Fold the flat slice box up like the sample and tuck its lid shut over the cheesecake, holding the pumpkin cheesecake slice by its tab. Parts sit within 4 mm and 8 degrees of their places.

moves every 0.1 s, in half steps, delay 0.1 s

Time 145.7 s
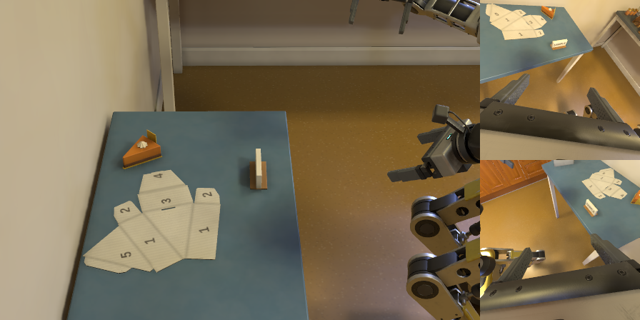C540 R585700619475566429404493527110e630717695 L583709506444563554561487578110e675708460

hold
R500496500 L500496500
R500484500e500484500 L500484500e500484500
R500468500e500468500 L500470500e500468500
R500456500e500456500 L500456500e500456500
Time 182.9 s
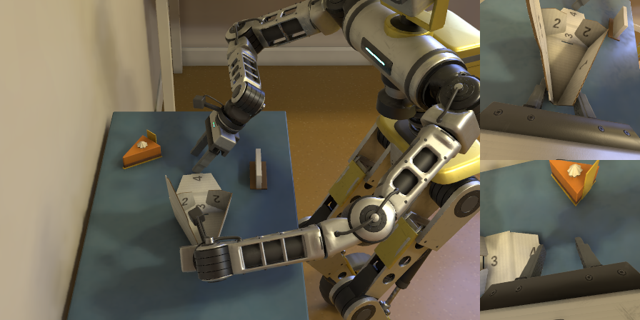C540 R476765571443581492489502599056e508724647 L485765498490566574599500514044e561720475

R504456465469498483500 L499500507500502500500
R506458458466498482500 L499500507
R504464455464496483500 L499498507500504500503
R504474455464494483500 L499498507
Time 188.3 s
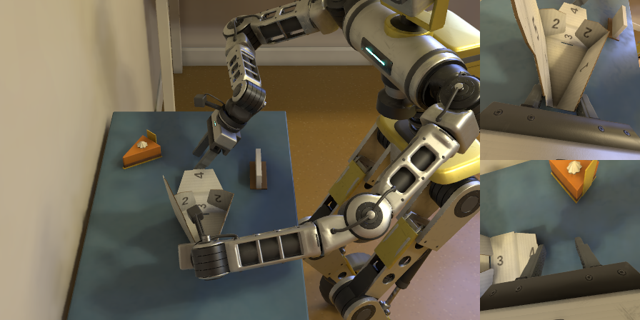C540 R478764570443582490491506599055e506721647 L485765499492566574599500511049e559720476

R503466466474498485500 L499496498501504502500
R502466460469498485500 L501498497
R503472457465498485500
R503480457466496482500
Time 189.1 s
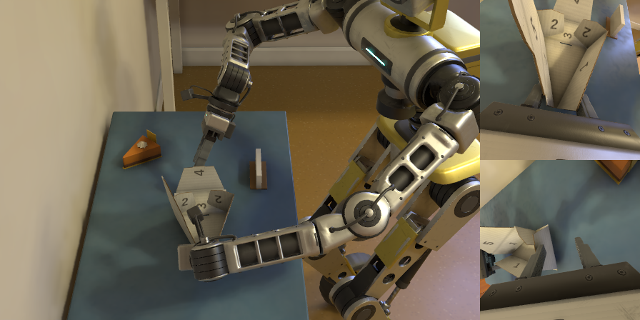C540 R479755555462581455492545589056e507721651 L485764498493566575600500510049e558719476

hold
hold
hold
L501500502
L501498502
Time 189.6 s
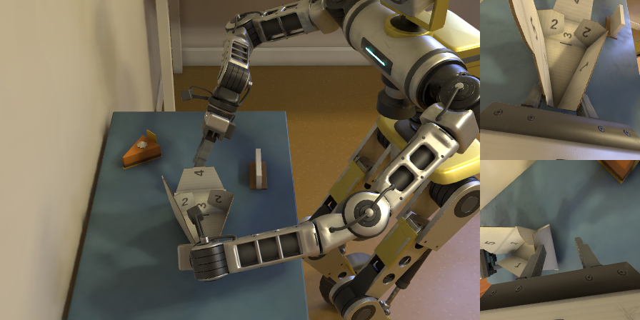C540 R479755555461581455492545589056e507721651 L485764498493566575600500509049e558719476

hold
hold
hold
R500500489491498495500
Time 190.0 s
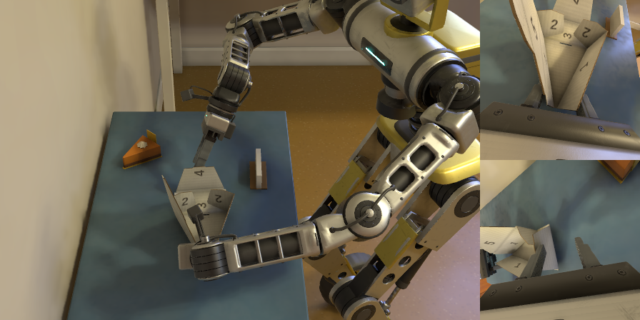C540 R479755555461581455491545589056e507721651 L485764499493566575600500509049e558719476

R499502478485496491500
R501502473482496493500
R502502471480496494503
R503508468474496492500e510510507
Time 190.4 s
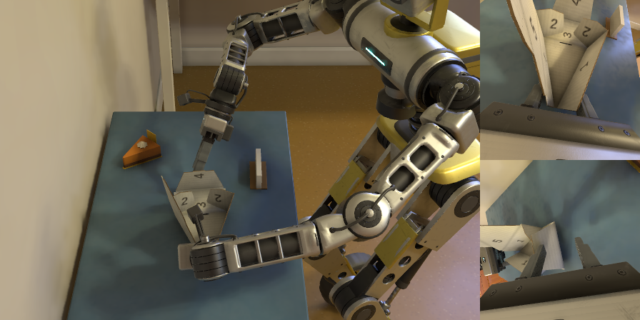C540 R479755550466577446492555583057e508722651 L485764499493566575600500509049e559719476

R504516465468496492507
R503518468464496494500
R502518475469496494500
R501510487481498495500
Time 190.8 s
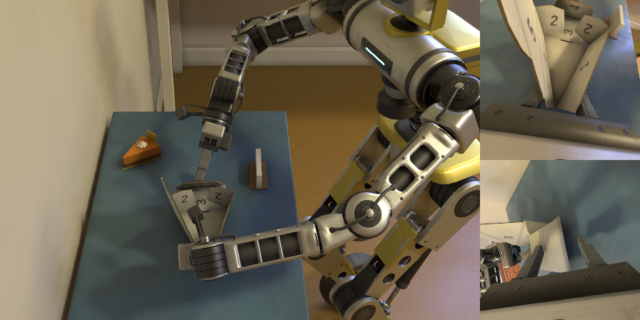C540 R480758544472564429493573568066e512726653 L485764499493566575600500509049e558719476

hold
hold
hold
R501496493 L500500500
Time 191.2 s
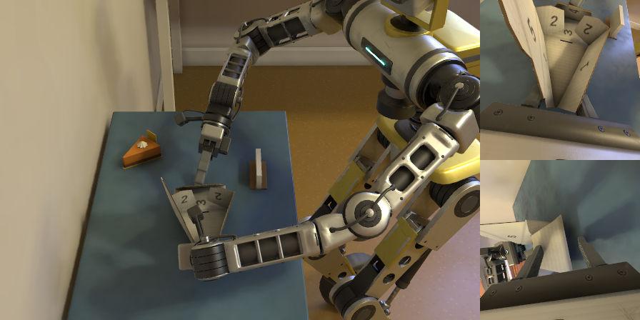C540 R480759543473560425493577564066e513728654 L485764499493566575600500509049e558719476

R500492485500498500494 L501500497500498500500
R501488478503498501500 L502500495
R502486475509500500494 L502500495500498500500
R503484472513500501500
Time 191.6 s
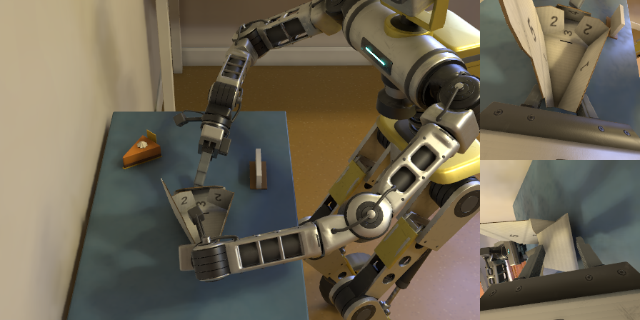C540 R480757539474562426493576565054e512728651 L486764498492566574599500510049e559719476

R503484468519500503494 L499500503500500500494
R506486458526500504500
R508486444532500503494 L499500507500500500494
R509498446536500502500 L498500510502502499494
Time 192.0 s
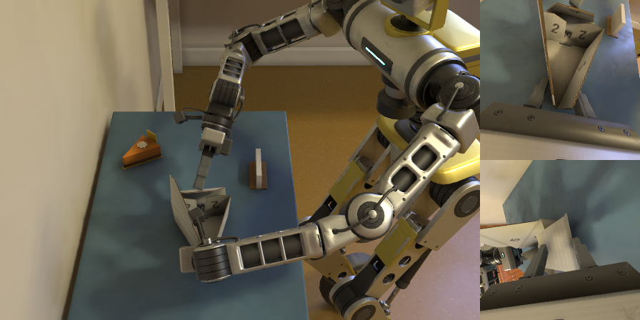C540 R480753533472572437492564577043e507726640 L486764497491567574599500511043e559719475

R508516455536500502496 L497504508502502499500
R507530471536500502500 L497504508502502499494
R503536483533498501500
R504538494523500497500 L497506508500500500494
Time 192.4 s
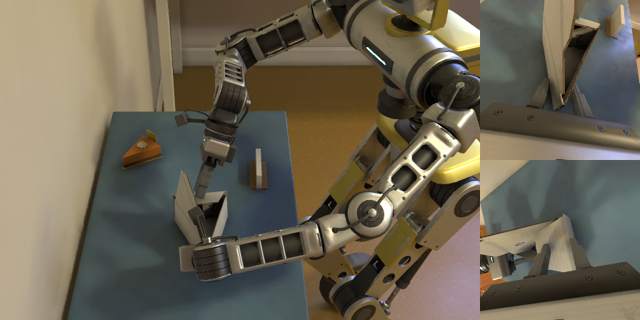C540 R481750525468586459489540591038e501719618 L486764497492567574599500511039e559718475

R502538499509500496500 L497508508
hold
L497506508
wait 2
R501524506492500497500e503510527
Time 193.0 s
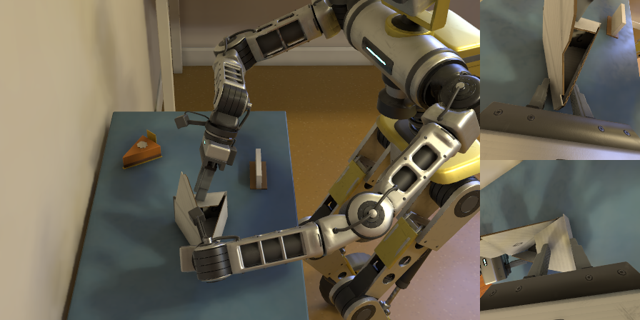C540 R481750525468587462489536593038e500718616 L486764497491567574599500512039e559719475

R498514514481500495500
R497510519472500495500
R497508519467500495500 L497502508
R497508519464500494500
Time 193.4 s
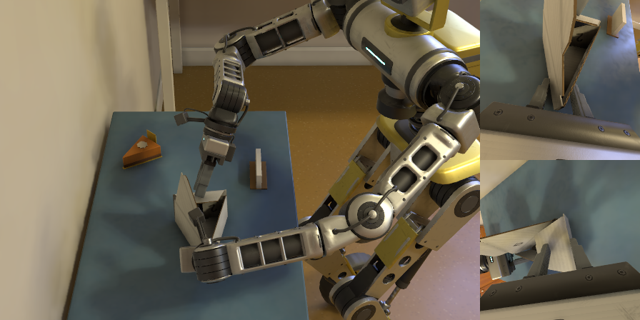C540 R481750528469582453490547588039e501720624 L486765497491567574599500511039e559719475

R496508521466498493500
R494506527474496496500
R491504530481494497511
R492510532483496497500
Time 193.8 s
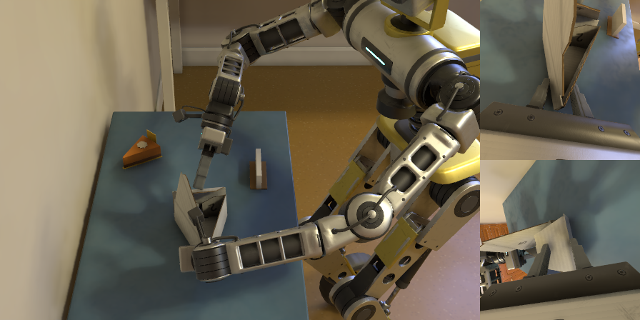C540 R480751532473571435491565575039e505725638 L485765498492567574599500511039e559719475

R496522526483498497511
R500528504483498497500
R502526486486500498500
R502518484
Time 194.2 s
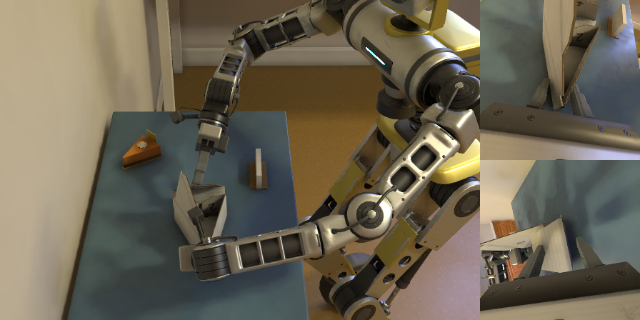C540 R479755537476563426491574566060e510727647 L485765498492567574599500511039e559719476

hold
R500502500500500500500
hold
hold
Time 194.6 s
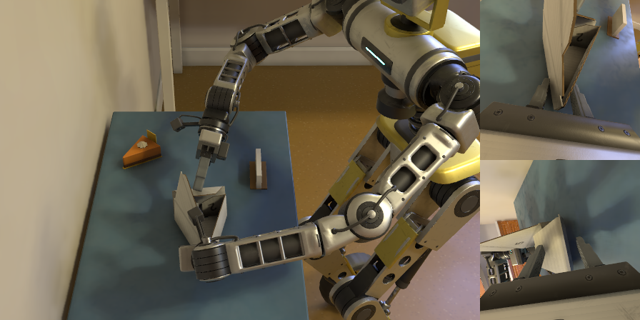C540 R479757535476560424491577564060e511729646 L485765498492567574599500511039e559719476

R502496484514500502500
R504492470528502503494
R505488461535502504500
R504492465537500505494
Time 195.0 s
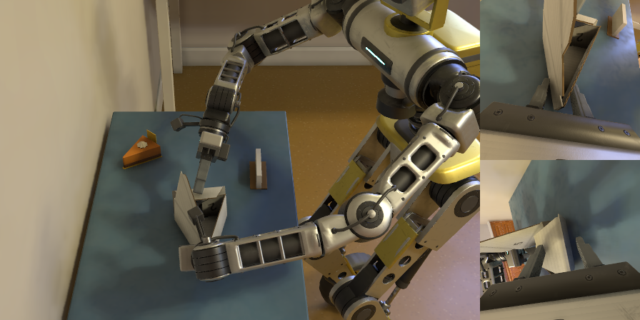C540 R480756531475567430491570571054e508729640 L485765498492567574599500511039e559719476

R504494470536500506500e470468422
R502498475533500505494
R501500482532500503500
R503502488530500504497
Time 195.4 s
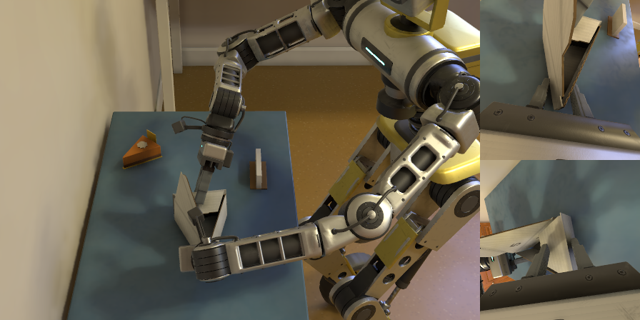C540 R480755525472582450489549586042e502723624 L485765498491567574599500511039e559719475

R501502493519500503500
R501502497507500501500
hold
hold
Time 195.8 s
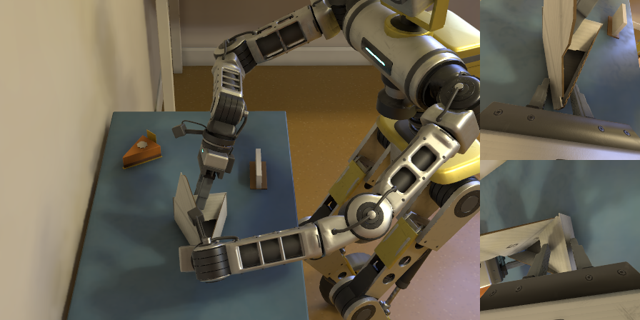C540 R481755523470588462488536593039e501719615 L485765498492567574599500511039e559719475

hold
hold
R497508499512502508500
R491514500525504517496
R484520498530504524500
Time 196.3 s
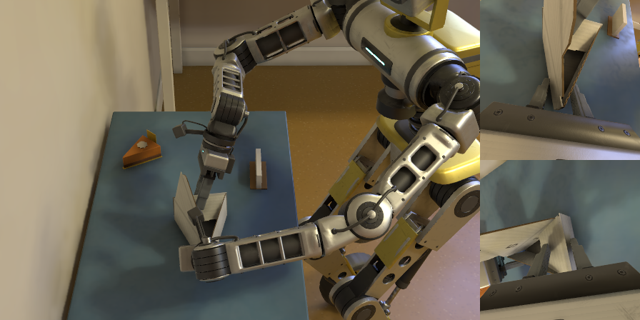C540 R481755524468588465488533594039e501719614 L485765498492567574599500511039e559719475

R478526499530504524494
R476528500528502525500
R474522501525502526496
R474518505516502521500
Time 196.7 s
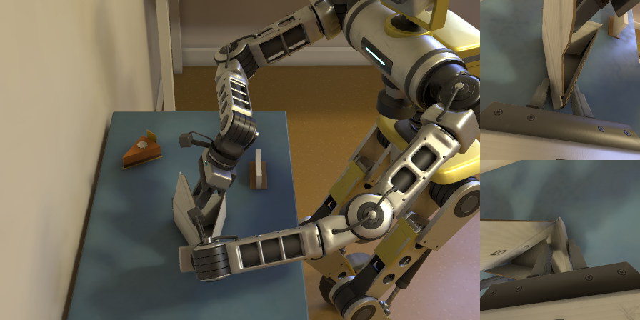C540 R477759523453587485486509599030e501716603 L485765498491567574599500512039e559719475

R477512508506500515493
R486510508
R492508508
hold
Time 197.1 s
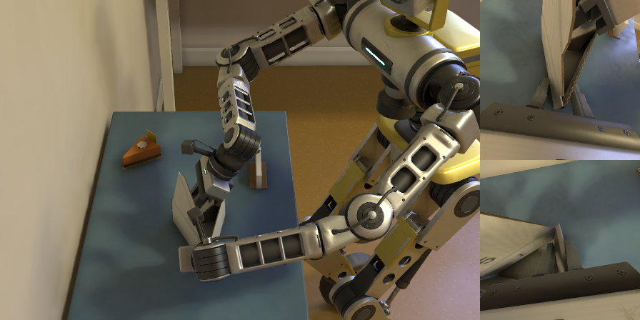C540 R473762524443582492486501599021e502715601 L485765498491567574599500512039e559719475

hold
hold
R497504503502502499490
R497504503502502499480
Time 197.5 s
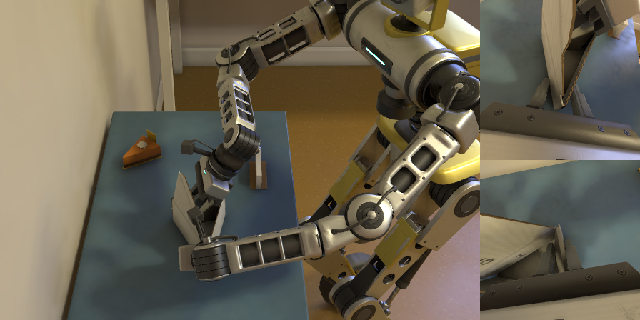C540 R473762525443582491486501599020e502716602 L485765498491567574599500512039e559719476

hold
hold
R497506499503502501500 L502498504503504501500
hold
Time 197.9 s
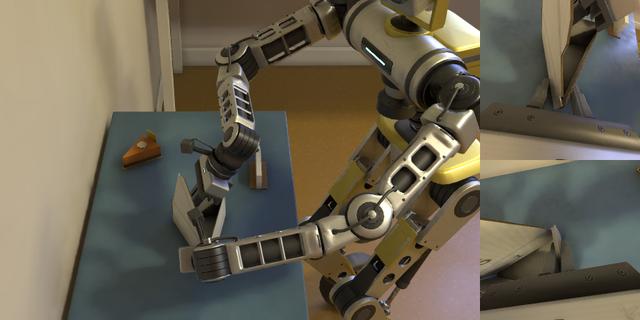C540 R473762525443582491486501599006e502716602 L485765497491567574599500512038e559719475

hold
R497514499502502499509
R497522499
R497528499502502499509 L502498505
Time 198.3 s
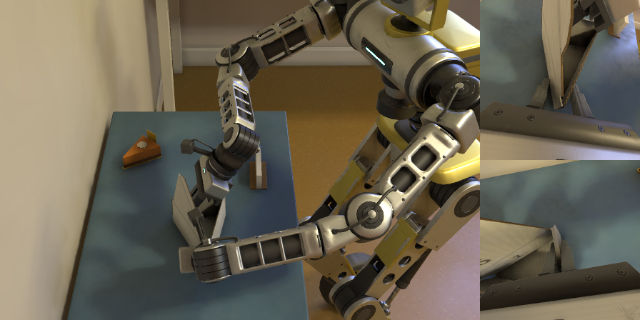C540 R473763525443582491486501599007e502716602 L485765497491567573599501512038e559719475

R498530501
hold
hold
R497518499
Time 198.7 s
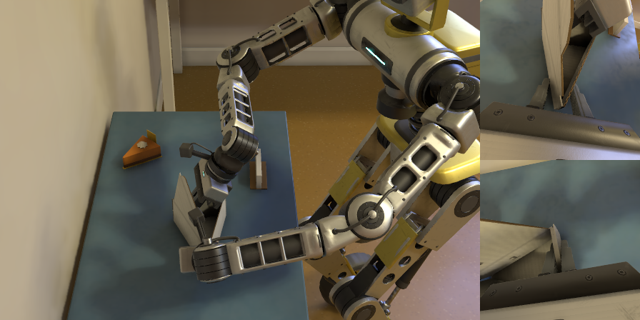C540 R473764525444583492486501599007e502717602 L485765497491567574599501512038e559719475

hold
hold
R497516499500502504513 L500498504502502499490
hold
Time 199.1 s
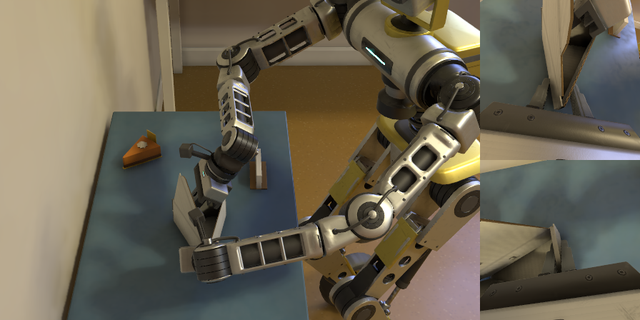C540 R473765525445583492486501599008e502717602 L485765497491567574599501512038e559719475

R498516501502502504500
hold
R498512501
R502482499501502502500
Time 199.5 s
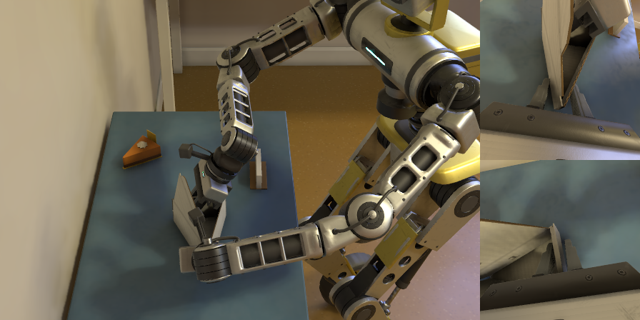C540 R473765525445583492486501599020e502717602 L485765497491567574599501512038e559719475

R507444501501502497500
R514422502502502486500
R519430505504500474500
R524454509504500474500
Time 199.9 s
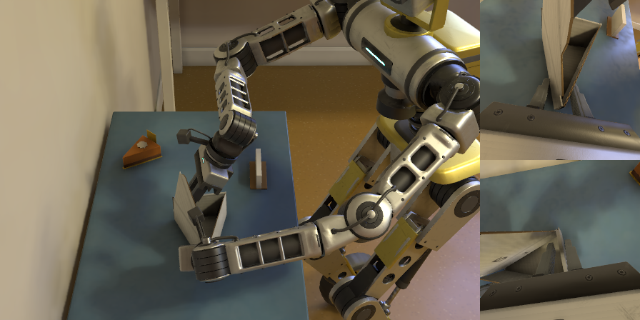C540 R475754526452588493487500599020e501713602 L485765498492566574599500511038e559719476

R525474517503500481500 L500502500
R519494518502500490500
R512510512
R505520507
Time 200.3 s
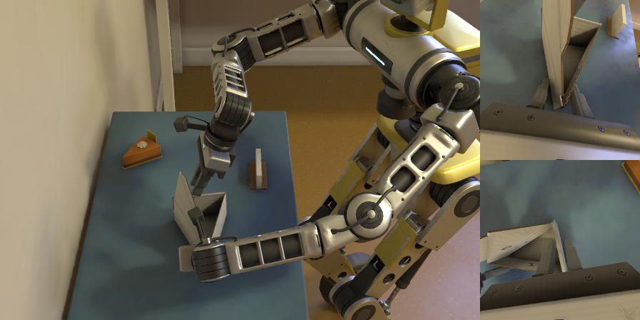C540 R480749529463593495486500599020e500710603 L485765498492567574599500511038e559719476

R501520502
R500518500
R500520500 L500500500501500497518
L500500500
